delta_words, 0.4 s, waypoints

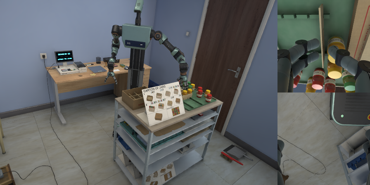R -273 949 2131, 1 100 0, 100 -1 -9, 126, tips 0 -75 146, 12 74 147, -12 74 147. L 522 746 1678, 21 98 3, -51 8 86, 14, tips 0 16 145, 12 -15 146, -12 -15 146. Base. Camera 1751, 4 45 89, 100 -9 0

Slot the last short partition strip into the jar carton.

R down 1 tipaway 0i500500500m500500500 L right 46 down 38 away 12 ccw 5 tipright 1 close 1t500499500i500500500m500500500 B500499500
